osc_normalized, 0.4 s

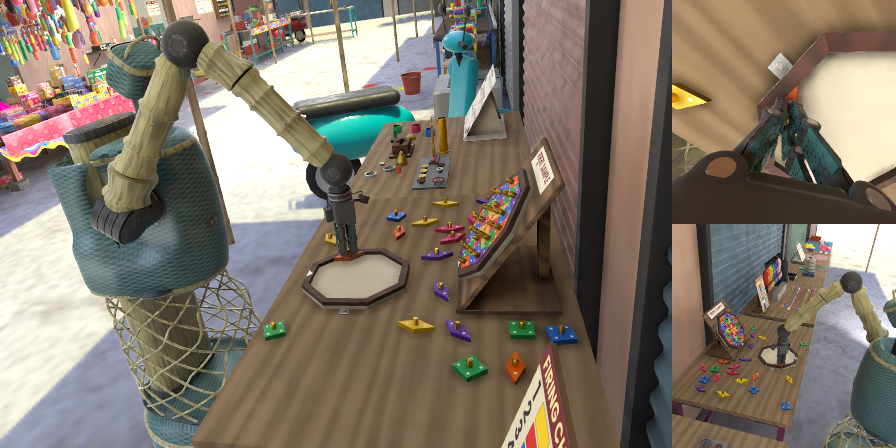R 673 -47 44, -1 0 -100, 58 -82 0, 6. Base. Camera 1219 -1226 707, -40 82 -41, 92 37 -15

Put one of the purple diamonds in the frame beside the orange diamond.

[-0.001, 0.002, -0.004, 0.000, 0.000, 0.000, 0.62, 0.000, 0.000, 0.000]
